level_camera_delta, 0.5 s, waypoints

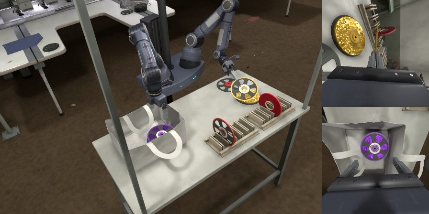R -108 845 988, 1 100 0, 62 0 -78, 103. L 386 953 1372, 35 37 -86, -13 -89 -44, 2. Base. Camera 1051, -7 63 77, 99 11 0

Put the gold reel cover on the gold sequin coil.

R500500500500500500500 L544528526486492527498 B500500500
